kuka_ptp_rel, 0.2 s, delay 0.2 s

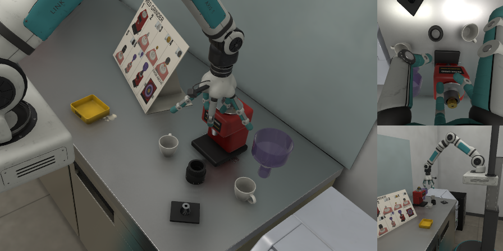R joints 3 44 97 0 39 -42, 622 -23 225, 0 0 -100, 77 64 1, 61, tips 0 -39 147, 111 -36 131, 22 31 146, -23 31 146, -110 -36 132. Torso joints 882. Base. Camera -45 -662 975, 50 56 -66, 79 -60 9

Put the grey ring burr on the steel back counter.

PTP_REL {A1 -1.02, A2 1.73, A3 -5.96, A4 -0.17, A5 4.29, A6 9.30}
GRIP(60.7)
